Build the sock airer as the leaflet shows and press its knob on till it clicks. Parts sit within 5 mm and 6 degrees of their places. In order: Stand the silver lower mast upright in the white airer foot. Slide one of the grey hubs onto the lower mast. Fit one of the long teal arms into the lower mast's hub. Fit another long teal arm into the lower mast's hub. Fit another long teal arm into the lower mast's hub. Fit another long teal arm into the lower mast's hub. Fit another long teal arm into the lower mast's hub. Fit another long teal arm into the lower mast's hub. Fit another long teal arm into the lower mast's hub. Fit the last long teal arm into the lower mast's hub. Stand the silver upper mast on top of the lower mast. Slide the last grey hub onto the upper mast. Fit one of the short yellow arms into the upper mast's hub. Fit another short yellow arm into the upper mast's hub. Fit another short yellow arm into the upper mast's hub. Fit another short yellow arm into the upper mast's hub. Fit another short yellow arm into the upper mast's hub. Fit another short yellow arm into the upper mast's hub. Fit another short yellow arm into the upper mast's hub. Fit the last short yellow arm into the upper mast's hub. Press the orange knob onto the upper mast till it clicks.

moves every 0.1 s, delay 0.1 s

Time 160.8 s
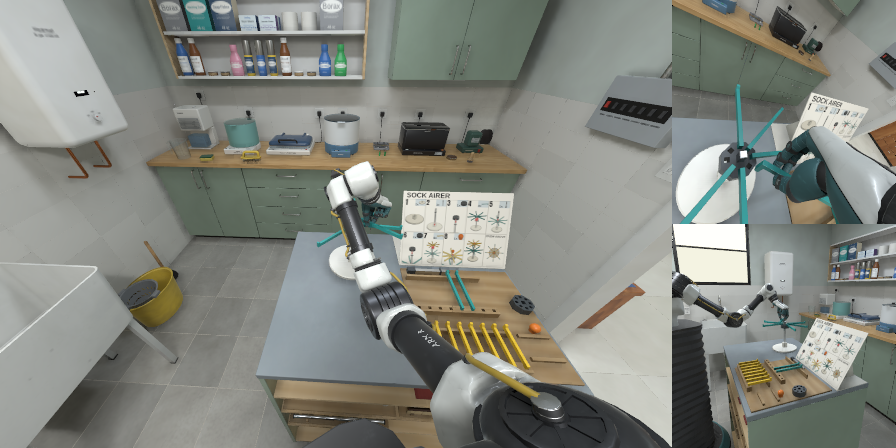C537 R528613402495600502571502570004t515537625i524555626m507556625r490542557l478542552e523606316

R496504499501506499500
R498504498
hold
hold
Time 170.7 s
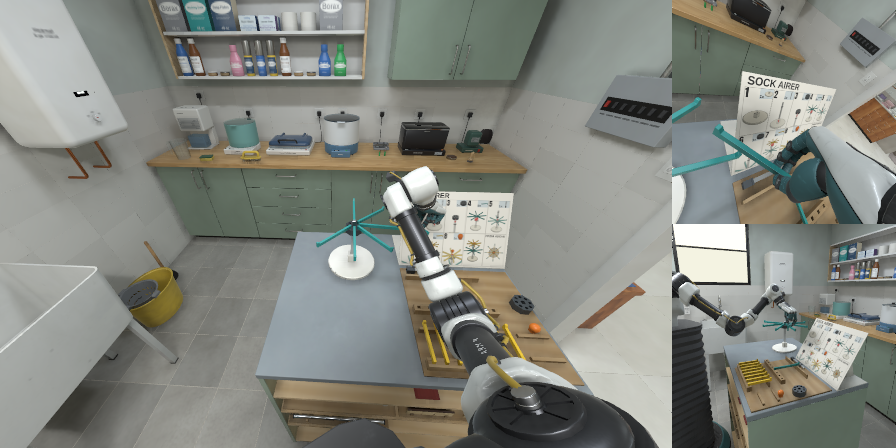C537 R563611397496600505574500567004t515537625i524556626m507556625r490542557l478542552e558609312

R450488514501483500500
R450489513501483500500
R450490512501483499500
R449490512501483499500
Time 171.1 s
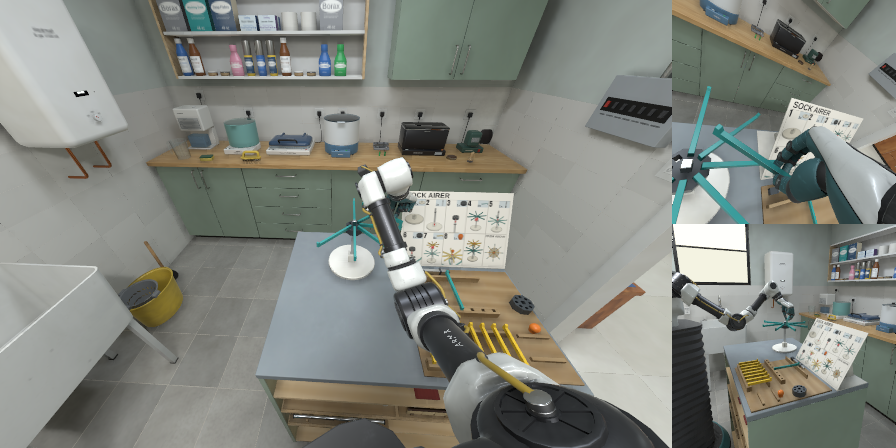C537 R545608402495600504558499582004t515537625i524556626m507556625r490542557l478542552e544608316

R448491512501482499500
R448493511501482499500
R450497510501483499500
R453501509501484499500
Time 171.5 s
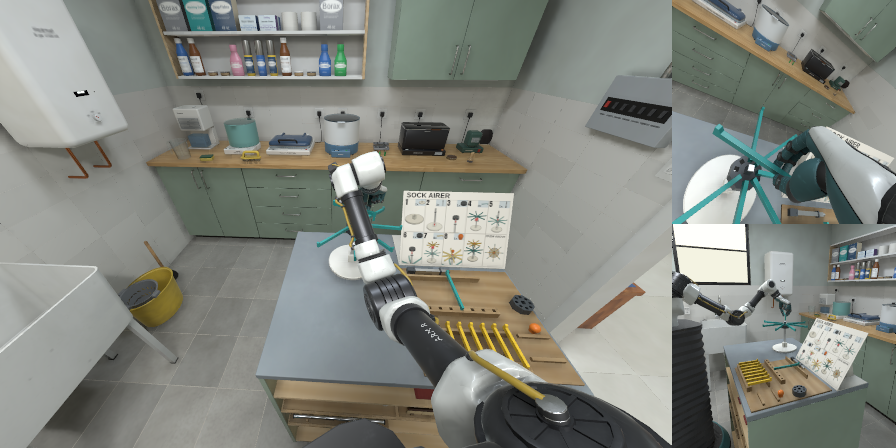C537 R523605408496600504534498594004t515537625i524556626m507556625r490542557l478542552e528604319

R459506508500485499500
R467512506500486499500
R478514504500490499500
R486515502500493499500
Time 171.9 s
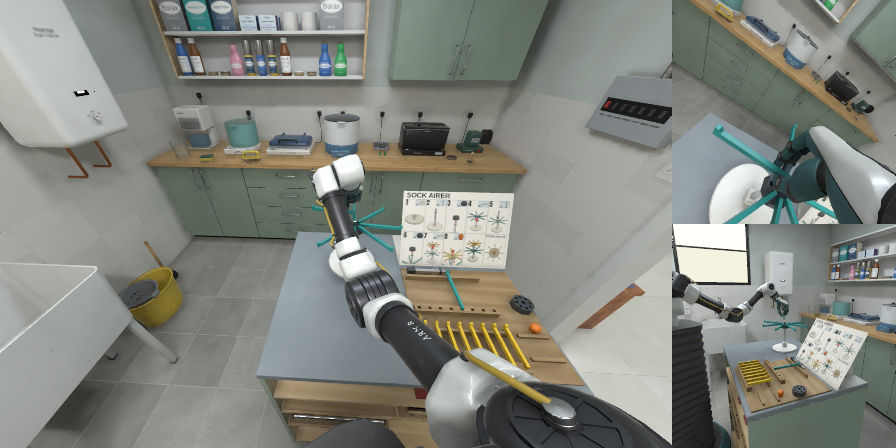C537 R507610413498600502512498599004t515537625i524556626m507556625r490542557l478542552e518601318

R493511500
R498506499
R500502498
hold
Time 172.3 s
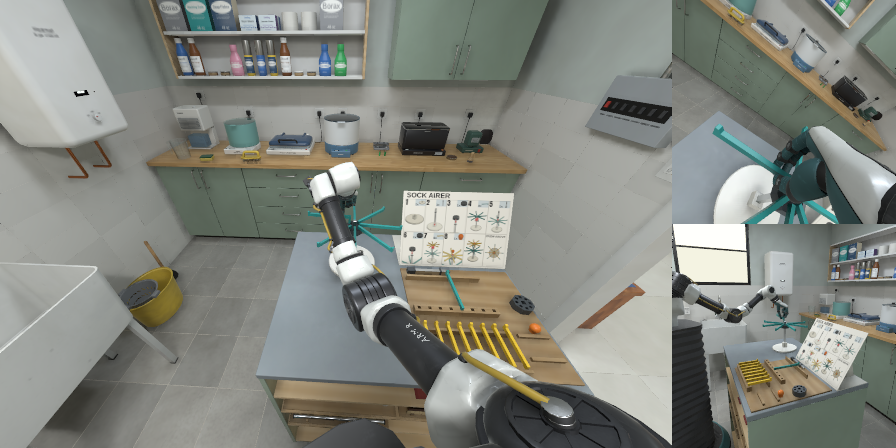C537 R505614413499600502509498600004t515537625i524556626m507556625r490542557l478542552e517602318

hold
R499497499
hold
hold
hold
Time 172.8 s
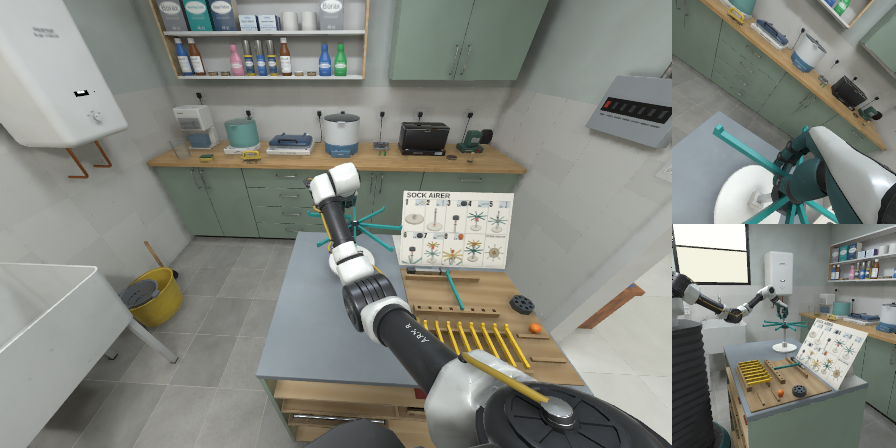C537 R505614413498600502509498600004t515537625i524556626m507556625r490542557l478542552e517602317

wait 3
R500498498501499500500
R499499498
R499500497502499500500
R498501497
R499502498
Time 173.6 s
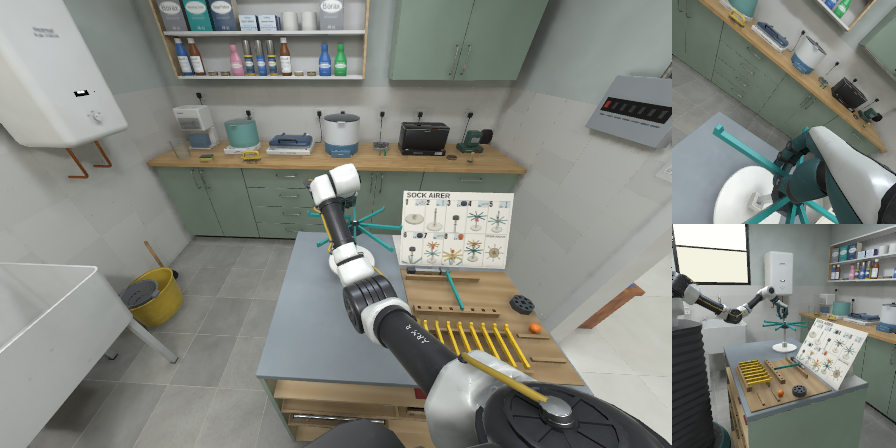C537 R504615413498600504508496600004t515537625i524556626m507556625r490542557l478542552e517604316

R499503499
R499504499
R499504498
R500503498
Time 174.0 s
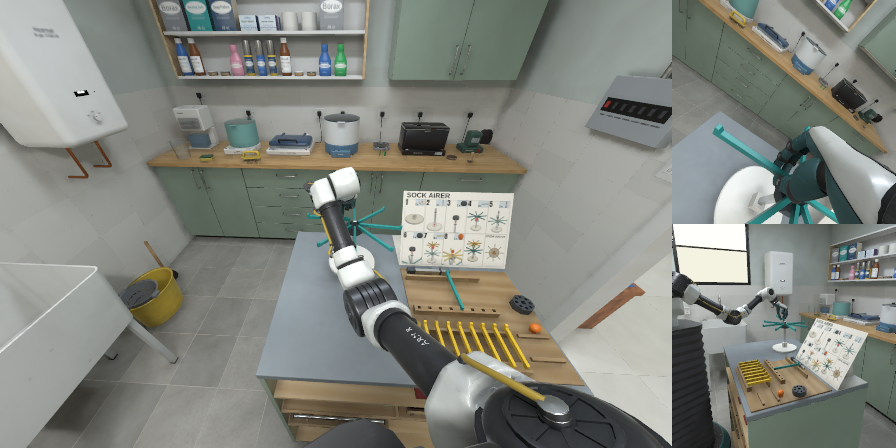C537 R504616413498600504508496600004t515537625i524556626m507556625r490542557l478542552e517604316

R500503498
R500503499
R499504499
R499504499
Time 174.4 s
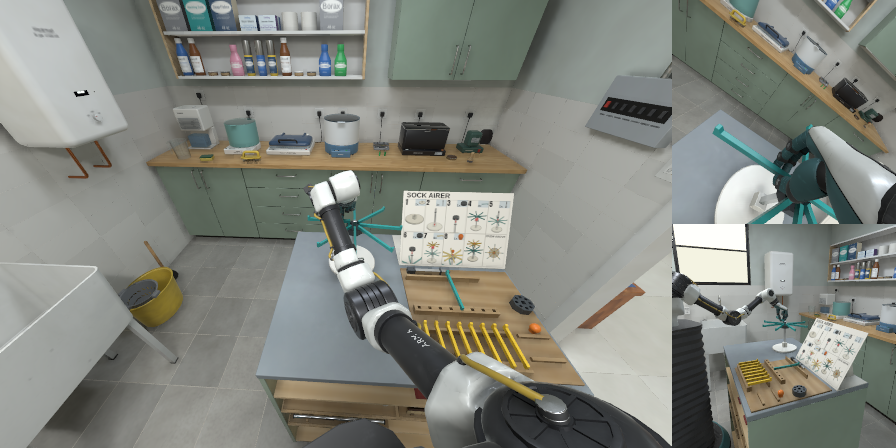C537 R504619413498600504508496600004t515537625i524556626m507556625r490542557l478542552e518605315

R499504498
R500503498
hold
hold
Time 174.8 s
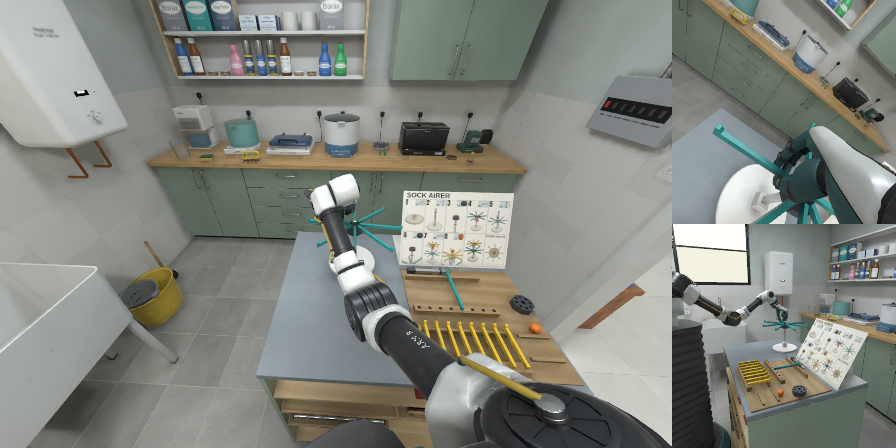C537 R504621413498600504508496600004t515537625i524556626m507556625r490542557l478542552e518607315

hold
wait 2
R500498498
hold
hold
